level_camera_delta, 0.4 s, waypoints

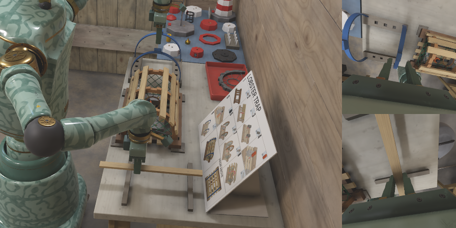R -19 887 893, 0 100 0, -3 0 -100, 21. L 20 740 1483, 0 100 0, -3 0 -100, 36. Base. Camera 956, 6 60 80, 100 -9 0

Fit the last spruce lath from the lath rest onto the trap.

R502366509501489501479 L500500500
